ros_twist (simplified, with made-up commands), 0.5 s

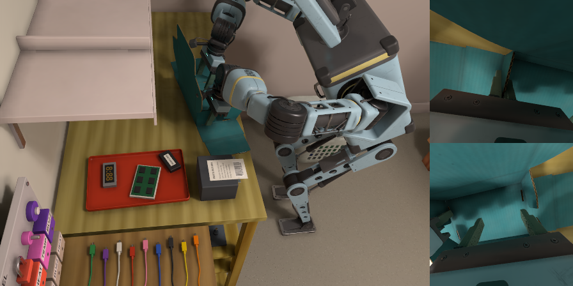R 556 -64 77, 26 7 -96, 25 -97 0, 80. L 547 102 17, 26 5 -96, 25 -97 1, 3. Base. Camera 690 1018 936, -13 -66 -74, -99 9 9

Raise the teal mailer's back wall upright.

right_twist: {linear: {x: -0.049, y: -0.175, z: 0.094}, angular: {x: 0.30, y: 0.47, z: -0.80}}
right_gripper: {position: 0.110}
left_twist: {linear: {x: 0.001, y: -0.001, z: 0.000}, angular: {x: 0.00, y: 0.00, z: 0.00}}
left_gripper: {position: 0.000}
cmd_vel: {linear: {x: 0.000, y: 0.000}, angular: {z: 0.000}}
